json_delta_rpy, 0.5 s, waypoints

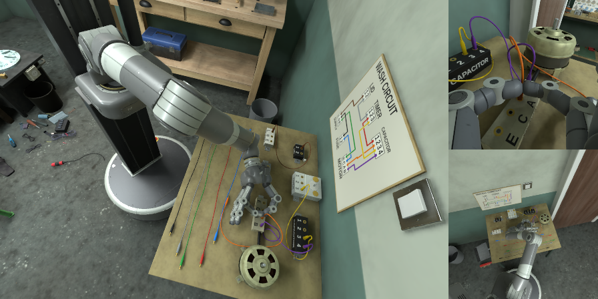R 726 84 59, 81 -55 -22, -55 -83 6, 0, tips 0 -13 159, 30 106 171, 0 7 161, -30 107 170. Base. Camera 706 -200 760, -31 45 -84, 71 70 11

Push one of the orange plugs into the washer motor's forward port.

{"arm": {"position": {"x": -3.2, "y": 0.8, "z": 2.5}, "rotation": {"roll": 0.0, "pitch": 0.6, "yaw": -0.1}, "grip": 0.11, "thumb": {"thumb_x": 0.0, "thumb_y": -8.9, "thumb_z": -1.5}, "index": {"index_x": 0.0, "index_y": 18.4, "index_z": -13.5}, "middle": {"middle_x": 0.0, "middle_y": 11.7, "middle_z": -0.8}, "ring": {"ring_x": 0.0, "ring_y": 17.5, "ring_z": -12.2}}}
